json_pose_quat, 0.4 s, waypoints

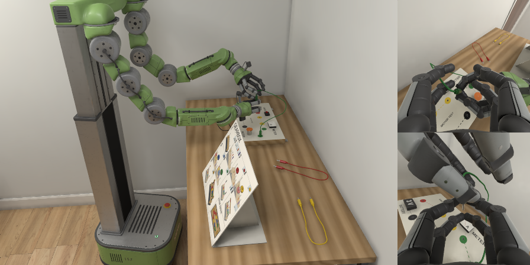R 668 136 169, 59 80 -14, 80 -53 29, 7, tips 18 -13 146, 18 10 146, -18 6 146, -18 -4 146. L 672 131 235, 69 -49 -53, -57 -82 0, 34, tips 18 25 146, 18 -25 146, -18 -25 146, -18 25 146. Base. Camera 688 -1484 980, -17 84 -51, 98 17 -5
{"right": {"position": [0.668, 0.136, 0.169], "rotation": [0.208, -0.617, -0.435, -0.622], "gripper": 0.007, "thumb": [0.018, -0.013, 0.146], "index": [0.018, 0.010, 0.146], "middle": [-0.018, 0.006, 0.146], "ring": [-0.018, -0.004, 0.146]}, "left": {"position": [0.672, 0.131, 0.235], "rotation": [0.147, 0.836, -0.262, 0.460], "gripper": 0.034, "thumb": [0.018, 0.025, 0.146], "index": [0.018, -0.025, 0.146], "middle": [-0.018, -0.025, 0.146], "ring": [-0.018, 0.025, 0.146]}, "base": [0.000, 0.000, 0.000]}

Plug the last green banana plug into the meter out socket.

{"right": {"position": [0.667, 0.134, 0.170], "rotation": [0.227, -0.617, -0.418, -0.627], "gripper": 0.000, "thumb": [0.018, -0.002, 0.142], "index": [0.018, -0.004, 0.139], "middle": [-0.018, -0.009, 0.139], "ring": [-0.018, 0.011, 0.139]}, "left": {"position": [0.672, 0.130, 0.235]}}
